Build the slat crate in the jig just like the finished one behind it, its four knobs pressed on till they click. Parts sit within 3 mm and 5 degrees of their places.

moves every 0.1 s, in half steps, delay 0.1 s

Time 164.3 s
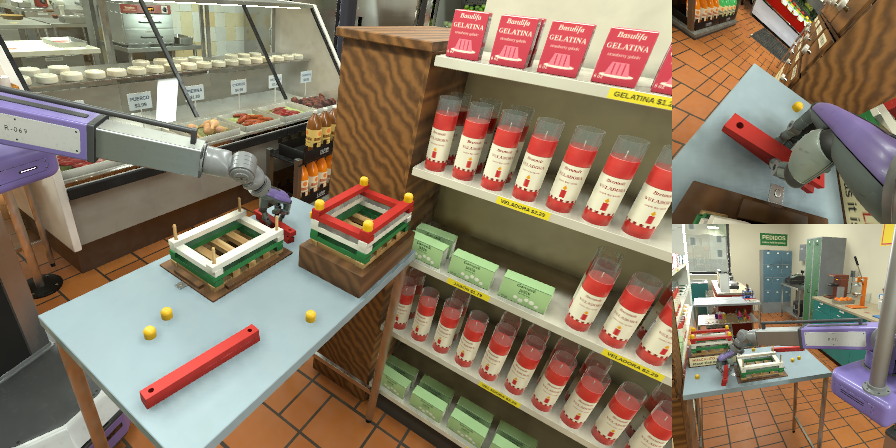C531 R473657516500600500573500569019t515528622i524561623m506563623r492530573l483531564e430602491

R489394480500490500500r500499496l501500497
R483390465500488500500r500499496l501500498
R476400449500488500500r500499496l500501498
R471408435500488500500
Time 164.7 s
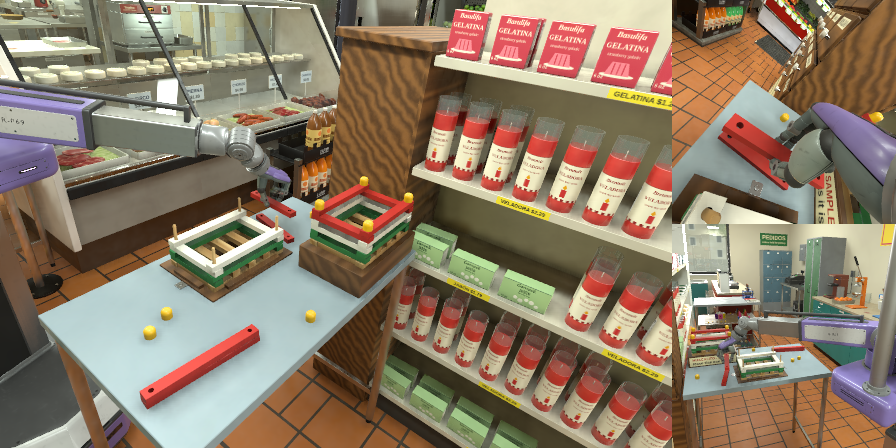C531 R471638513501600500568500573019t515528622i524561623m506563623r492529568l484530559e429586487

R466426427502488501500r500500496l500501499
R465446424502488501500
R472478437500490500500
R482510459500494500500
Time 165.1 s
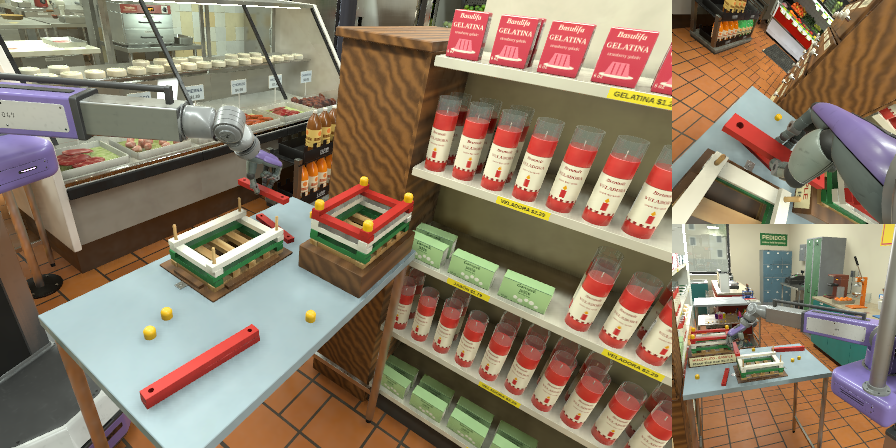C531 R465624500501600501562499578019t515528622i524561623m506563623r492528565l483531557e425574475

R492530482500496500500
R495532493499498502500
R497522498
hold
